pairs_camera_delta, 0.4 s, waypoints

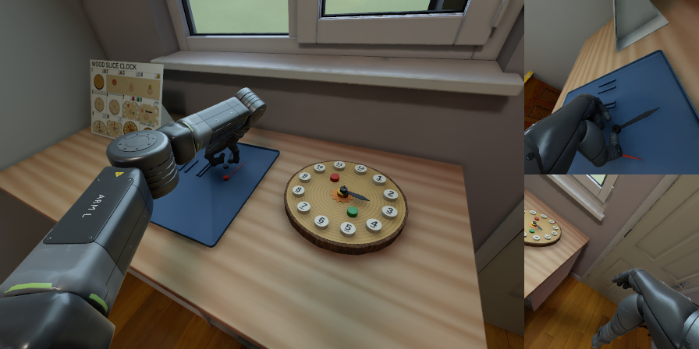R 440 106 -24, 10 75 65, 47 -61 64, 96, tips 15 -12 123, 21 106 124, 4 106 125, -13 107 122, -28 104 102. L -118 -31 753, 10 76 64, 99 -4 -10, 13, tips 17 -27 107, 17 -67 108, 6 -43 74, -10 -40 66, -21 -39 60. Base. Head 29 30. Camera 468, -10 -76 -65

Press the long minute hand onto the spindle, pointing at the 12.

R: position x=+0 y=+0 z=+0 | L: position x=+0 y=+10 z=+9 thumb thumb_x=+0 thumb_y=+0 thumb_z=+0 index index_x=+0 index_y=+0 index_z=+0 middle middle_x=+0 middle_y=+0 middle_z=+0 ring ring_x=+0 ring_y=+0 ring_z=+0 little little_x=+0 little_y=+0 little_z=+0 | head pan=-0.1 tilt=+0.0
